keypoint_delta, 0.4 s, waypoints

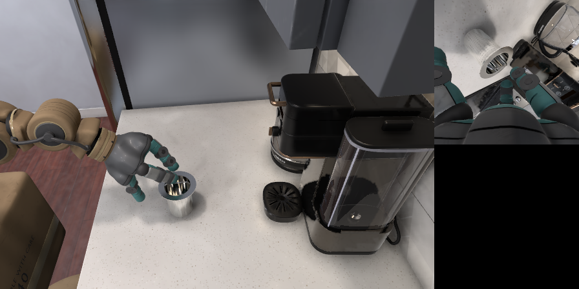R -117 449 411, 76 64 5, 64 -77 5, 67, tips 0 -96 108, 16 9 123, -16 9 123. Camera 572, -2 67 74, 100 3 0

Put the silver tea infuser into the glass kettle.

R512527499494501501493512503t500498500i500500500m500500500
